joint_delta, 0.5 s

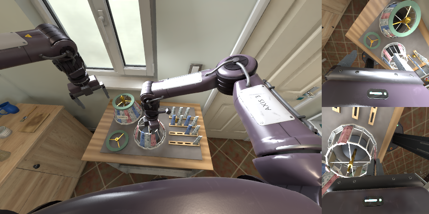R joints 95 8 -115 88 -66 17 68, 416 9 226, -20 4 -98, -96 -21 19, 4. L joints 125 42 -127 90 -78 25 162, 533 283 400, 0 0 -100, 49 -87 0, 110. Torso joints 932. Base. Camera 133 -6 806, 62 -7 -78, -11 -99 0

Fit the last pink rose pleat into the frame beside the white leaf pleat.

R492500496499505492500496 B500500500
